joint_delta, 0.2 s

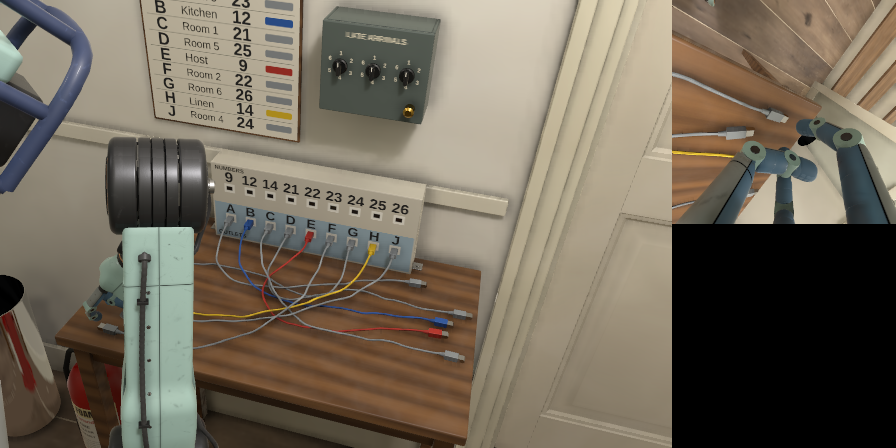R joints -30 -3 129 31 34 -87, 287 274 61, -1 45 -89, -1 89 45, 34, tips 0 26 111, 21 12 147, -21 12 147. Torso joints 83. Base. Camera -409 -289 843, 80 17 -57, 24 -97 6

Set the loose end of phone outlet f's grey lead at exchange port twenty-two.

R503519521535459474499t500500500i500500500m500500500 B500500500
